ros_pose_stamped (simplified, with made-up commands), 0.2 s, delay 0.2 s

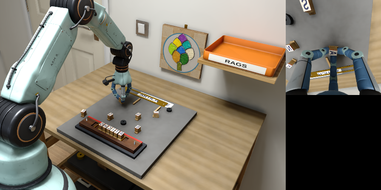R 508 -137 69, 1 0 -100, 92 40 1, 14, tips 0 -19 146, 15 10 146, -7 4 143. Base. Camera -491 -450 739, 83 18 -53, 23 -97 4
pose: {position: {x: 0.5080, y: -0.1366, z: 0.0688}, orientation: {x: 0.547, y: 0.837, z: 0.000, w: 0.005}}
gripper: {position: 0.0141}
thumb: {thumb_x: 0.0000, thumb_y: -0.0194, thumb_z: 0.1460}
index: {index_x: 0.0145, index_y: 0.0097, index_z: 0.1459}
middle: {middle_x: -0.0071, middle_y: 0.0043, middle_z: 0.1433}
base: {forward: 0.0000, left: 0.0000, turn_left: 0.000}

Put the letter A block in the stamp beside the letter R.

pose: {position: {x: 0.4601, y: -0.1545, z: 0.1083}, orientation: {x: 0.643, y: 0.766, z: 0.002, w: 0.001}}
gripper: {position: 0.0000}
thumb: {thumb_x: 0.0000, thumb_y: -0.0124, thumb_z: 0.1440}
index: {index_x: 0.0097, index_y: 0.0025, index_z: 0.1425}
middle: {middle_x: -0.0069, middle_y: 0.0042, middle_z: 0.1434}
base: {forward: -0.0001, left: 0.0000, turn_left: 0.000}
